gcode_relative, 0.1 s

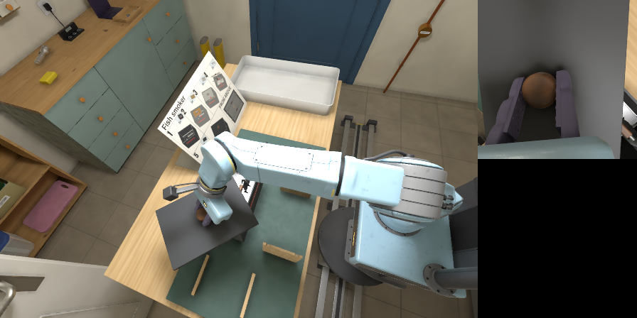R 664 285 250, 31 46 -83, 83 -56 0, 31. Camera 464 389 785, 25 -45 -86, -94 -34 -9

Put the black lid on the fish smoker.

G91 G1 X-1.6 Y-9.6 Z0.6 A0.2 B-0.2 C4.6 S0.0
